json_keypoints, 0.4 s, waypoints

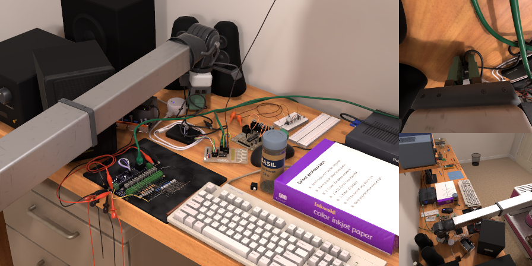R 60 -1211 770, 5 9 -100, -77 64 2, 15. Camera -924 -2 1661, 53 -66 -53, -78 -63 1
{"arm": {"points": [54.3, -1221.6, 889.6, 73.3, -1222.4, 769.9, 46.7, -1200.4, 770.5]}}

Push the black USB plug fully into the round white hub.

{"arm": {"points": [58.6, -1218.3, 889.5, 72.0, -1213.9, 769.9, 56.2, -1201.5, 770.3]}}
